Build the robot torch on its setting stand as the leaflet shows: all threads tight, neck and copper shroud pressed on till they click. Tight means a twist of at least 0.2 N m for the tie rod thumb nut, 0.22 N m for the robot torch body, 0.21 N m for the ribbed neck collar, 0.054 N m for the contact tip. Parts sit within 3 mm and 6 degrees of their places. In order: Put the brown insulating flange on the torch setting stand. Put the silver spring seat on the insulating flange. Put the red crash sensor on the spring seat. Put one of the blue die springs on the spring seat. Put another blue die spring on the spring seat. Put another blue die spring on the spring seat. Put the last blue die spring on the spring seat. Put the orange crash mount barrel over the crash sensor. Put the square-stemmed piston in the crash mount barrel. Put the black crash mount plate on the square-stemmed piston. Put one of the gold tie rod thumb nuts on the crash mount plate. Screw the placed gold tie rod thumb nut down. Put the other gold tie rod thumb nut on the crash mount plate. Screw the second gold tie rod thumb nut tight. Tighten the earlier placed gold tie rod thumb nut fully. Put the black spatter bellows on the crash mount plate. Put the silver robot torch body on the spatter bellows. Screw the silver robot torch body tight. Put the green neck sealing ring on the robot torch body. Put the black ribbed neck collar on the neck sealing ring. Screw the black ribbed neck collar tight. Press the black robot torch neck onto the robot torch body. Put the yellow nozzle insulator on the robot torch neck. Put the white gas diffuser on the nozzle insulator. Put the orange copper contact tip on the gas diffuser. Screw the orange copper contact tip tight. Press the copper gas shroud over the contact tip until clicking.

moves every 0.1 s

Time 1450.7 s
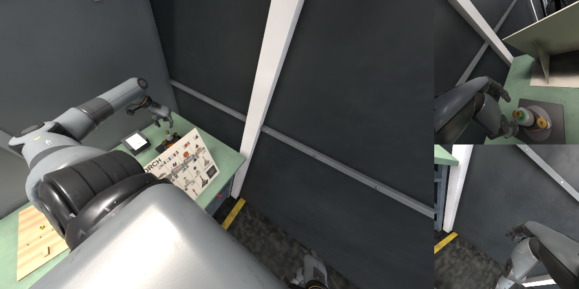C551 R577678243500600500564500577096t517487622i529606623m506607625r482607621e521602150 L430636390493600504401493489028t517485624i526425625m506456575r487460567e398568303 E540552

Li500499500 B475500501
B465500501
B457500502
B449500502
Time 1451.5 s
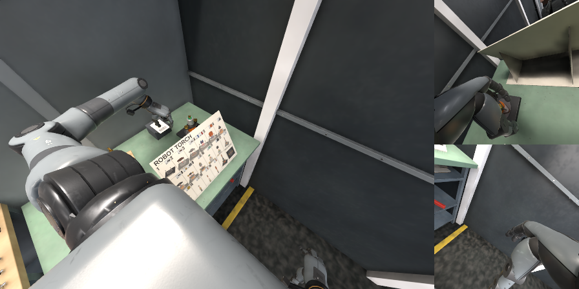C551 R577678243500600500564500577096t517487622i529606623m506607625r482607621e523602153 L431636390493600504401493489027t517483624i526424625m506456575r487460567e401568306 E540552

B433500502
B435500502
B439500501
B444500501
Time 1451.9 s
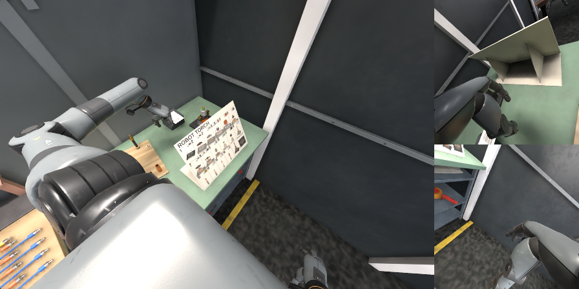C551 R577677243500600500564499577096t517487622i529606623m506607625r482607621e523602153 L431635391493600504401494489027t517483624i526424625m506456575r487460567e401568307 E540552

B451500501
B459500501
B467500500
B477500500
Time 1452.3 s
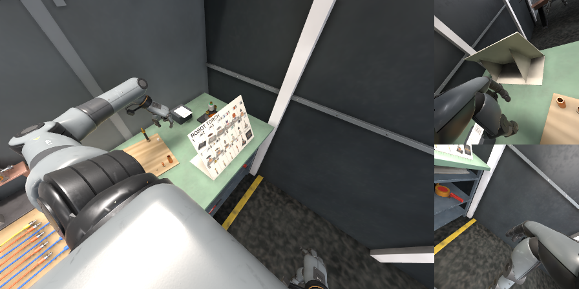C551 R577677243501600501564499577096t517487622i529606623m506607625r482607621e522602152 L431635391493600504401494489027t517483624i526424625m506456575r487460567e400569305 E540552

B487500500
hold
hold
hold
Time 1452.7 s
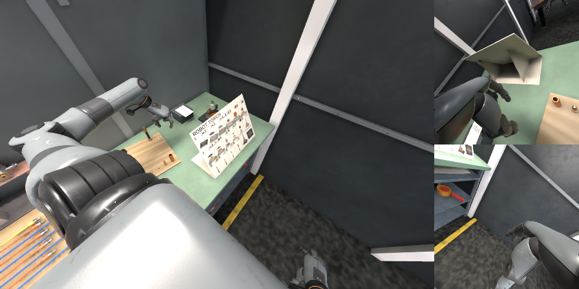C551 R577678243500600500564500577096t517487622i529606623m506607625r482607621e521602150 L431636390493600504401493489027t517483624i526424625m506456575r487460567e398568303 E540552

hold
hold
hold
hold
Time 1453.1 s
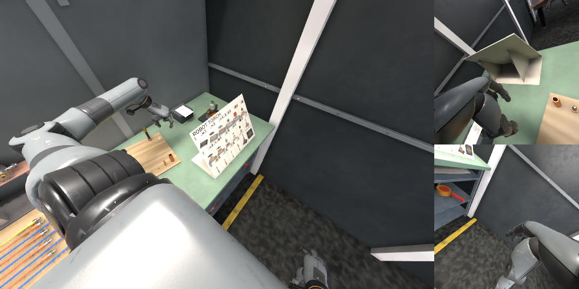C551 R577678243500600500564500577096t517487622i529606623m506607625r482607621e521602151 L431635390493600504401494489027t517483624i526424625m506456575r487460567e399568304 E540552

hold
L486506498500492500500
L469512495500484499500
L457516492500479498500
